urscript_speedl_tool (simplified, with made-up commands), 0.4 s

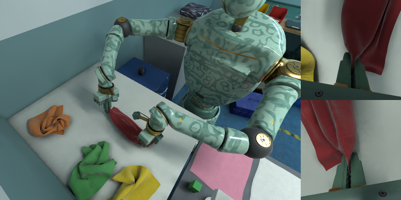R -196 594 381, -11 96 -27, -64 -27 -72, 3. L -1 593 210, -26 95 -14, 64 28 71, 3. Base. Camera 1405, 3 79 61, 100 -4 0

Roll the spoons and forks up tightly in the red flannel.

right: speedl(in_tool([0.001, 0.006, -0.001, -0.69, -0.02, -0.07]), a=5)
right: rq_move(250)
left: speedl(in_tool([0.000, -0.007, -0.002, 0.68, 0.00, 0.07]), a=5)
left: rq_move(249)
set_base([0.000, 0.000, 0.000])
